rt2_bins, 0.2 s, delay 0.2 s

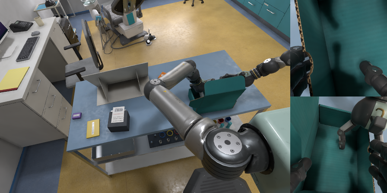R 500 -53 137, 10 76 -64, 95 11 28, 90, tips 0 -52 145, 23 55 147, 0 55 147, -23 56 147. L 574 28 28, 0 -45 -89, -95 29 -15, 64, tips 0 42 145, 23 -41 146, 0 -40 147, -23 -40 147. Base. Camera -44 410 893, 62 1 -78, -14 -98 -13

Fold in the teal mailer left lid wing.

0 128 128 128 128 128 128 63 128 126 127 128 128 128 128 128 128 128 128 128 128 128 128 128 128 128 119 128 128 128 128 128 128 128 128 128 128 128 128 128 128 128
